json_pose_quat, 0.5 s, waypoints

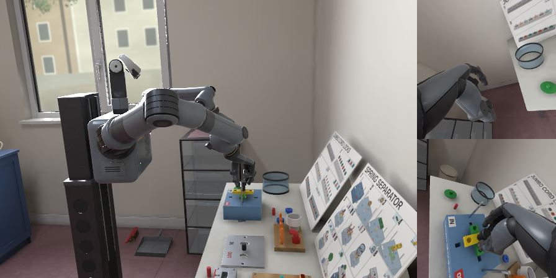R 518 -40 119, 1 0 -100, 77 64 0, 33, tips 16 22 124, 26 72 125, 6 71 125, -13 40 67. L 461 332 214, 1 1 -100, -96 -28 -1, 23, tips 18 -19 108, 26 -73 109, 6 -44 75, -13 -40 66. Base. Camera 479 -1294 573, -7 97 -22, 100 6 -5
{"right": {"position": [0.518, -0.040, 0.119], "rotation": [0.004, 0.426, 0.905, 0.000], "gripper": 0.033, "thumb": [0.016, 0.022, 0.124], "index": [0.026, 0.072, 0.125], "middle": [0.006, 0.071, 0.125], "ring": [-0.013, 0.040, 0.067]}, "left": {"position": [0.461, 0.332, 0.214], "rotation": [0.005, -0.800, 0.600, -0.002], "gripper": 0.023, "thumb": [0.018, -0.019, 0.108], "index": [0.026, -0.073, 0.109], "middle": [0.006, -0.044, 0.075], "ring": [-0.013, -0.040, 0.066]}, "base": [0.000, 0.000, 0.000]}

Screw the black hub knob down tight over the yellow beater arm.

{"right": {"position": [0.519, -0.040, 0.119], "rotation": [0.003, 0.457, 0.889, 0.001], "gripper": 0.008, "thumb": [0.017, 0.026, 0.123], "index": [0.024, 0.062, 0.125], "middle": [0.006, 0.061, 0.125]}, "left": {"thumb": [0.017, -0.019, 0.108], "index": [0.027, -0.074, 0.109], "middle": [0.006, -0.044, 0.074]}}
